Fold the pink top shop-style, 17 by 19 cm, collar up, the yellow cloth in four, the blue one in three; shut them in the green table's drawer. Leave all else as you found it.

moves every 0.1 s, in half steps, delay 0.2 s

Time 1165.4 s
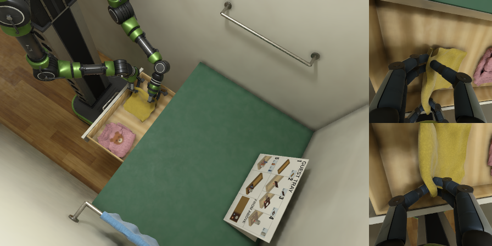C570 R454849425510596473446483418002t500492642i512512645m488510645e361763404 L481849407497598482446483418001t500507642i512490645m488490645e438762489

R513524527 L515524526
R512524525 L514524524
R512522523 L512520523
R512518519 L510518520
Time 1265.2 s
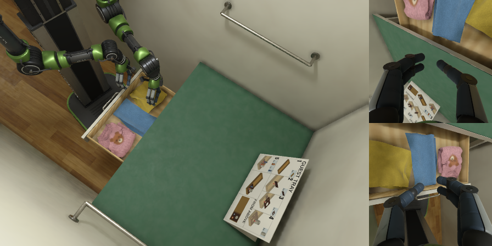C570 R443814412507585447452456424025t500478646i512520646m488520646e348751404 L482814389495578437543558569024t500521646i512480646m488480646e426751481

hold
R498498501
hold
hold
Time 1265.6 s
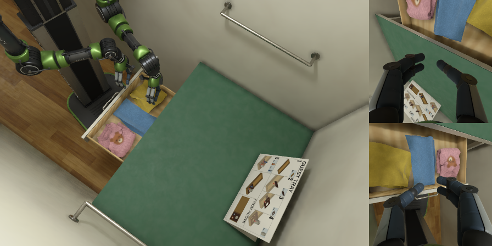C570 R443811412507585447453456423025t500478646i512520646m488520646e347751404 L482810389495577437543559569024t500521646i512480646m488480646e426751481

R496498500t500501500i500499500m500499500
R493498494
R489496489502498499500
R482494483504496498500t500501500m500501500 Lt500501500i500499500
R477492475506494498500m500499500 L497500499
R470490469506494500500m500501500 L494500496501500497500m500499500
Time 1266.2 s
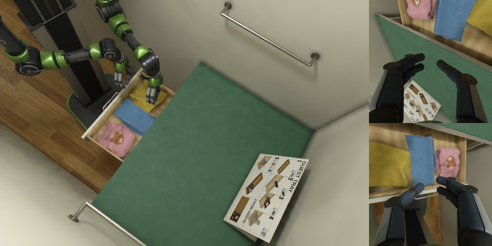C570 R442810411508585447453456423024t500479646i512520646m488520646e347751404 L482810389495577437543559569024t500521646i512480646m488480646e426751481

R464488460506492500500t500504499i500498500m500497500 L493498492505500496500i500499500
R463486457508490499500t500501500i500499500m500499500 L491498489509500494500t500501500i500499500m500498500
R460488454508490499500 L489498483510500494500m500499500
R459486452508490499500 L486498477514500492500t500501500i500499500m500499500
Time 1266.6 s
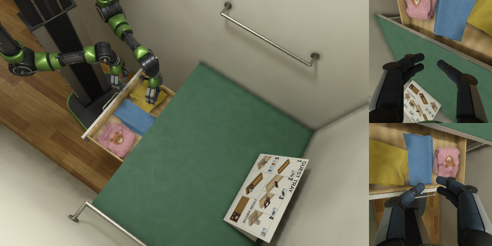C570 R438809406510586451456459420022t500480645i512519646m488520646e340751402 L482811388496578438543558569025t500522646i512479646m488480646e426751481

R457486453508490499500 L483498474516500491500
R459486452508488499500t500501500 L482496473516500491500t500501500i500499500m500499500
R459486452508490499500t500499500m500499500 L482498473518500491500i500499500
R459486452508490499500t500501500m500501500 L482496471518500491500t500501500i500499500m500499500
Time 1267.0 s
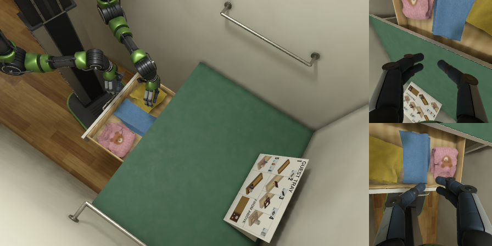C570 R432807398513589456460464416020t500481645i512518646m488518646e331750403 L480810385499582443545551573027t500523646i512478647m488478646e428751478

R460486454507490497500t500500501i500499500m500499500 L482498473518500491500t500501500i500499500m500499500
R458486455508490499500t500501500 L482498473517500489500t500501500i500499500m500499500
R458486455508490499500 L482498473517500489500i500499500m500499500
R459486452508490499500i500501500m500501500 L482498471517500489500t500501500i500499500m500499500
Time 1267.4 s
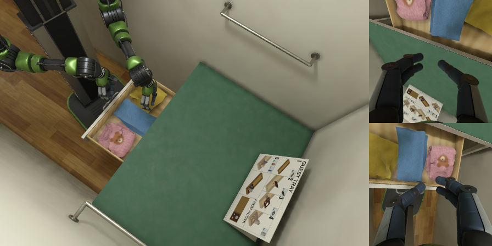C570 R425805390517591461465469412020t500481646i512518646m488518646e324749406 L477810380504588452548541578029t500524646i512477647m488478646e431751472

R460486454508488499500i500499501m500499501 L482498471518500491500i500499500m500499500
R460486454508488499500i500501500m500501500 L482498473518500491500t500501500i500499500m500499500
R460486454508490499500t500504499i500498500m500498500 L482498473518500491500i500499500m500499500
R460486454508490499500t500501500i500499500m500499500 L482498473518500491500t500501500i500499500m500499500
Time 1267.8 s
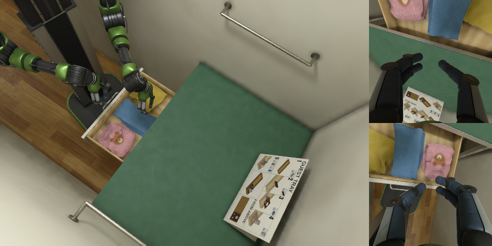C570 R418802382520592467471474408019t500482646i512518646m488518646e320747412 L475811376509592461550529581031t500525646i512476647m488476647e432750465

R460486454508490499500 L482498473518500491500i500499500m500499500
R459486452508490499500i500499500m500499500 L482498471517500489500t500501500i500499500m500499500
R459486452508490499500t500499500 L482498471517500489500i500499500m500499500
R460486454508490499500t500501500 L482498473518500491500t500501500i500499500m500498500
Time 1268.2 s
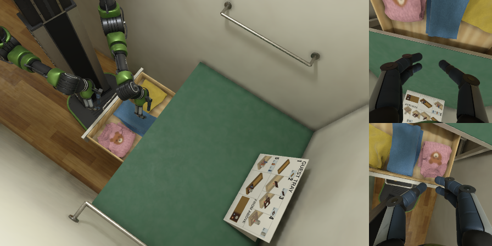C570 R412800375523594473476479405016t500484645i512517647m488517647e322747419 L472811371514595471551518584033t500526646i512475647m488475647e433748456

R463486457506490500500t500499500i500499500m500499500 L483498474516500491500t500501500i500499500m500499500
R467488462506492500500t500501500 L483498474516500491500t500502500i500498500m500499500
R472490468504492500500m500499500 L485498478514500492500t500501500i500499500m500499500
R476492473504494500500 L489498483510500494500t500501500i500499500
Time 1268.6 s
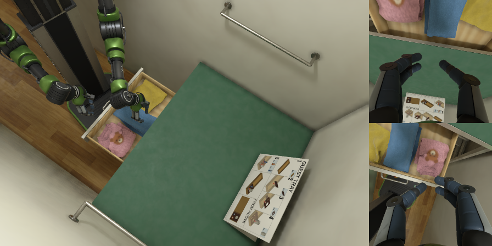C570 R405798367525595479482484403016t500484645i512516647m488516647e328748423 L469811366520596480552507585036t500527646i512474647m488474647e433746447

R482494482i500499500m500499500 L491498489509500494500m500499500
R488496487502498499500
L497498497
hold
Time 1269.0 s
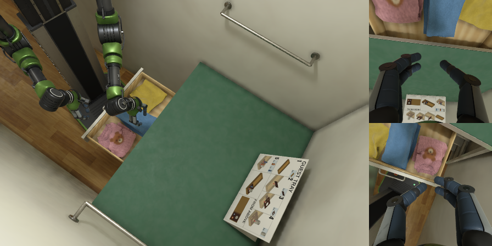C570 R401797362526595483486487402015t500484645i512516647m488515647e332748423 L467811363524596487552498585038t500528646i512473647m488473647e433743440

R499498503
hold
hold
hold
hold
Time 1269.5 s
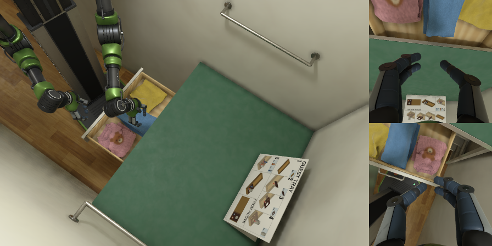C570 R400797361527595484486487402014t500484645i512515647m488515647e333748423 L467810362525596488552497585038t500528646i512473647m488473647e433742439

L502500504
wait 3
R502500504
R502506504e501508497 L499506503e499506498
R499518503e501520497 L499518503e499520498
R499534503e501538497 L499534503e499536498
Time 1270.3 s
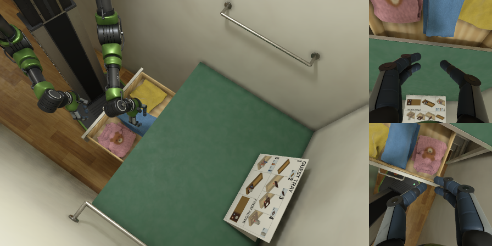C570 R400797361527595484486487402014t500484645i512515647m488515647e333748423 L467811363525596488552497585038t500528646i512473647m488473647e433742439

R499550503e501548497 L499550503e501546497
R499564503e501554497 L501562502e500550496
R501562502e501554497 L501562502e500552496
R501558502e501554497 L501558502e501552497
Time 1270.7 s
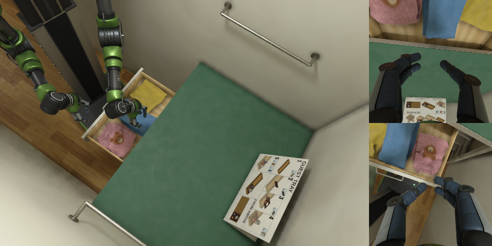C570 R400802361527595484486487402014t500484645i512515647m488515647e333753423 L467816363525596488552497585038t500528646i512473647m488473647e433747439

R501552502e501554497 L499552503e499552498
R499552503e501554497 L499550503e499552498
R499552503e501554497 L499550503e499552498
R499550503e501554497 L499550503e499552498
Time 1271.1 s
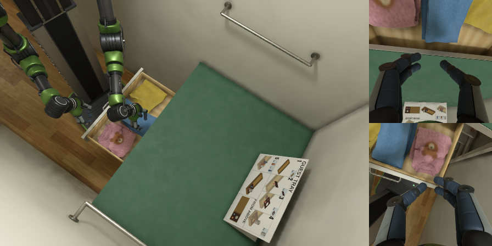C570 R401813361527595484486487402014t500484645i512515647m488515647e333762423 L467827363525596488552497585038t500528646i512473647m488473647e433756438

R499550503e501554497 L499552503e501552497
R499550503e501554497 L499550503e499552498
R499550503e501554497 L501550502e501552497
R499548503e501554497 L501548502e499552498
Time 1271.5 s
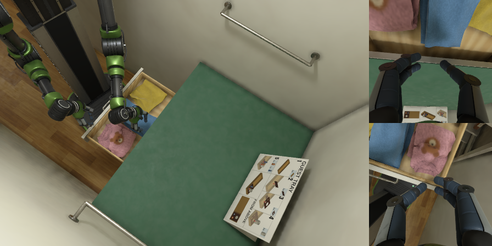C570 R400822361527595484486487402014t500484645i512515647m488515647e333771423 L467836363525596488552497585038t500528646i512473647m488473647e433764438

R501540502e503554497 L501540502e500554500
R501526502e503540497 L499526503e500540500
L499512503
hold
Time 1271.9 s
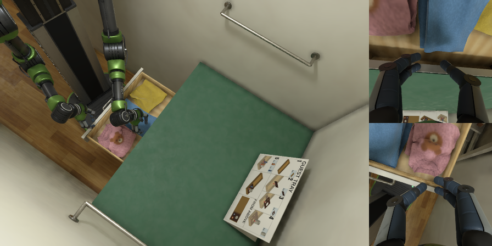C570 R400829361527595484486487402014t500484645i512515647m488515647e333779423 L467843363525596488552497585038t500528646i512473647m488473647e433773438

hold
hold
L500504500t500501500i500499500m500499500
L502510499i500498500
L503520501
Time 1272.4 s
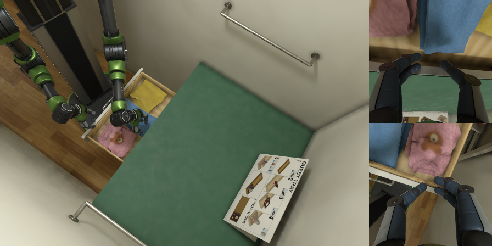C570 R401830361527595484486487402014t500484645i512515647m488515647e333782423 L467844363525596488552497585038t500528646i512473647m488473647e433776439

L504528500t500502500m500499500
L504534500m500499500
L504538500
L503538501
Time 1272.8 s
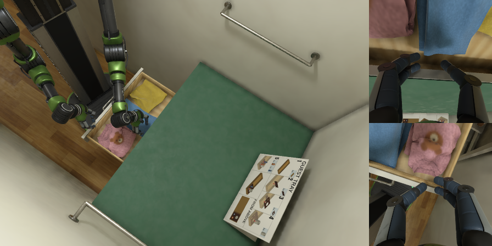C570 R401830361527595484486487402014t500484645i512515647m488515647e333782423 L468847363525596488552497585040t500529646i512472647m488472647e433776438

L503540501
L503540501
L501540502
L500538500498500501500
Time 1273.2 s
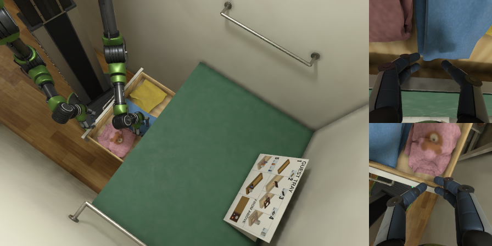C570 R401830361527595484486487402014t500484645i512515647m488515647e333782423 L468854362525596488552497585042t500530646i512471647m488471647e433774435

L501536502
L501530502
L501520502t500499500i500501500m500501500
L497510499t500495499i500504499m500503499
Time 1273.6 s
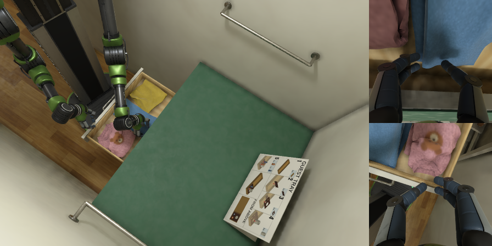C570 R401830361527595484486487402014t500484645i512515647m488515647e333782423 L469861362525596488552498585042t500530646i512471647m488471647e434773432

L497506499t500496500i500503500m500503500
L497502497t500493498i500505499m500505499
L497500497t500497500i500503500m500502500
L497498497t500496499i500504499m500503499
